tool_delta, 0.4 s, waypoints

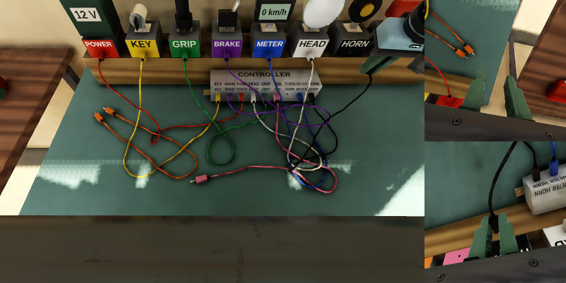R 373 322 384, 2 96 29, -100 -1 9, 11. L -401 261 250, 1 95 31, -100 1 2, 27. Base. Head 0 60. Camera 461, 0 87 50, 100 0 0

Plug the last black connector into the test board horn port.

R465505526498498490489 L500500500 B500500500
